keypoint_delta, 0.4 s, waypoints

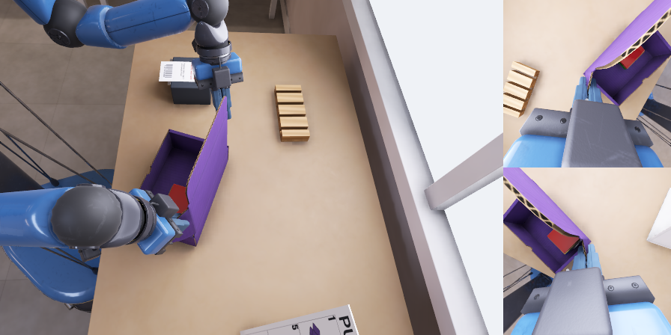R -87 580 189, 34 90 27, 65 -2 -76, 6. L -14 580 450, 15 90 -40, -95 2 -31, 6. Base. Camera 769, 7 88 47, 100 -8 0

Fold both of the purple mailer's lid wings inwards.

R481503521531498472513497475 L472503492543497508525496514 B500500500
